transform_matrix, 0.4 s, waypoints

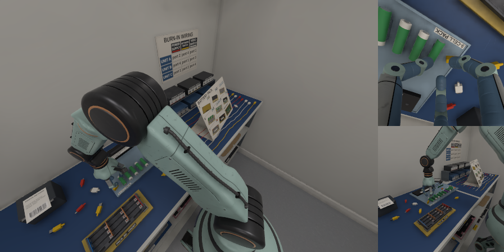R 462 190 69, 0 0 -100, -2 100 0, 29, tips 0 -22 147, 20 11 147, -20 12 146. Base. Camera 26 148 680, 47 -53 -70, -75 -66 0
matrix: -1.000 -0.025 -0.001 0.462 -0.025 1.000 0.003 0.190 0.001 0.003 -1.000 0.069; gripper: 0.029; thumb: 0.000 -0.022 0.147; index: 0.020 0.011 0.147; middle: -0.020 0.012 0.146
base: 0.000 0.000 0.000

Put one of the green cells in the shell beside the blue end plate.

matrix: -1.000 -0.025 0.006 0.469 -0.025 1.000 -0.001 0.184 -0.006 -0.001 -1.000 0.055; middle: -0.020 0.012 0.147
